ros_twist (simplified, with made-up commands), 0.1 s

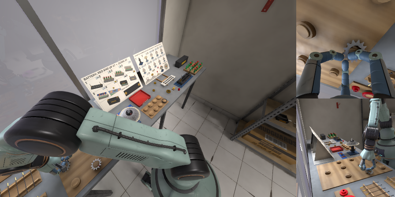R 454 345 24, 14 -12 -98, 21 97 -9, 11, tips 0 -13 132, 13 7 133, -11 6 132. Base. Camera 22 149 673, 42 -52 -74, -77 -63 0

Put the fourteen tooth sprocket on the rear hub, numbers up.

twist: {linear: {x: 0.000, y: -0.001, z: 0.031}, angular: {x: 0.00, y: 0.00, z: 0.00}}
gripper: {position: 0.000}
thumb: {thumb_x: 0.000, thumb_y: 0.000, thumb_z: 0.000}
index: {index_x: 0.000, index_y: 0.000, index_z: 0.000}
middle: {middle_x: 0.000, middle_y: 0.000, middle_z: 0.000}
cmd_vel: {linear: {x: 0.000, y: 0.000}, angular: {z: 0.00}}
